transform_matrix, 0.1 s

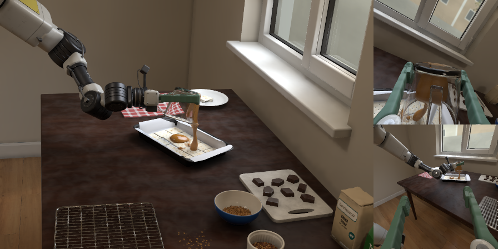R 422 -83 292, 7 98 -17, 99 -5 11, 124. L 722 613 185, 74 67 -3, 64 -70 31, 105. Camera 1495 -806 794, -44 80 -40, 86 51 6
right matrix: -0.103 0.992 0.071 0.422 0.177 -0.052 0.983 -0.083 0.979 0.114 -0.171 0.292; gripper: 0.124
left matrix: -0.185 0.643 0.743 0.722 0.249 -0.701 0.669 0.613 0.951 0.309 -0.030 0.185; gripper: 0.105

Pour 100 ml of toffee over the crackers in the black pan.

right matrix: -0.103 0.992 0.072 0.421 0.177 -0.053 0.983 -0.083 0.979 0.114 -0.170 0.292
left matrix: -0.185 0.644 0.743 0.722 0.252 -0.700 0.669 0.613 0.950 0.310 -0.033 0.187; gripper: 0.096
